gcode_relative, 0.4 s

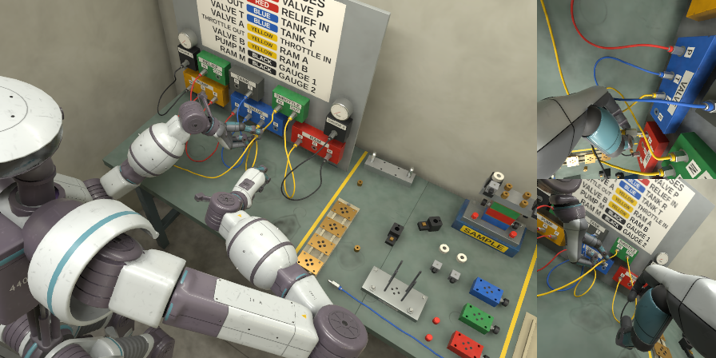R 572 -201 947, 43 1 -90, 90 0 43, 19, tips 24 31 133, 26 86 135, 9 55 93. L 755 -70 962, 67 -73 -11, 6 -10 99, 1, tips 21 -42 153, 24 -72 155, 9 -56 79. Base. Camera -68 -651 2067, 50 32 -80, 56 -83 2

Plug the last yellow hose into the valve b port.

T1 G91 G1 X0.0 Y0.0 Z0.0 A0.0 B0.0 C0.0 S18.9
T2 G91 G1 X44.0 Y-0.3 Z-49.6 A-0.9 B0.7 C2.8 S0.0
T2 M100 (thumb) -1.3 -0.1 -0.1
T2 M100 (index) 0.2 1.2 0.0
